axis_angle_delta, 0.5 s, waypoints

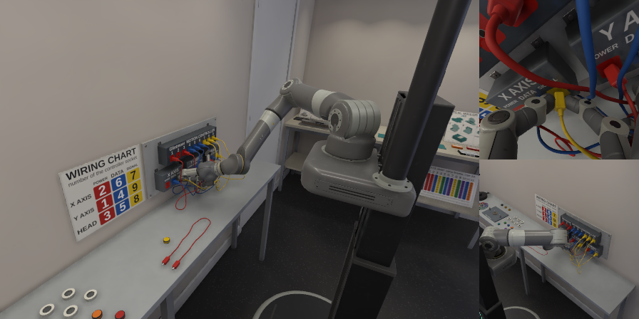R 705 -11 949, 89 17 -42, -14 -78 -61, 9, tips 0 -17 175, 30 106 170, 0 16 178, -30 106 171. Base. Camera 68 831 1523, 36 -84 -41, -91 -42 6

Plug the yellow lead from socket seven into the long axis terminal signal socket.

position: -0.9 0.0 0.0; rotation: 0.36 -0.36 0.86 0.6; gripper: 2.2; thumb: 0.0 -0.9 0.2; index: 0.0 1.8 -1.4; middle: 0.0 0.5 0.1; ring: 0.0 2.6 -2.1
